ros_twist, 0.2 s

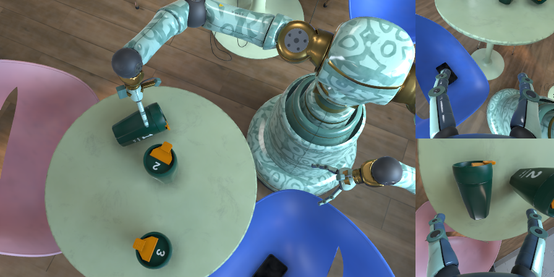R 367 -475 843, 19 8 -98, 65 74 19, 83, tips 0 -57 93, 0 57 93. L 347 23 772, 38 -70 -61, -87 -49 2, 83, tips 0 50 96, 0 -49 97. Camera 651 -142 1787, -28 -14 -95, -41 91 -1

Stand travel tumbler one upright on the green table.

right_twist: {linear: {x: -0.023, y: -0.070, z: -0.097}, angular: {x: 0.15, y: 0.18, z: -0.03}}
right_gripper: {position: 0.083}
right_thumb: {thumb_x: 0.000, thumb_y: 0.000, thumb_z: 0.000}
right_index: {index_x: 0.000, index_y: 0.000, index_z: 0.000}
left_twist: {linear: {x: 0.000, y: 0.000, z: 0.000}, angular: {x: 0.00, y: 0.00, z: 0.00}}
left_gripper: {position: 0.083}
left_thumb: {thumb_x: 0.000, thumb_y: 0.000, thumb_z: 0.000}
left_index: {index_x: 0.000, index_y: 0.000, index_z: 0.000}
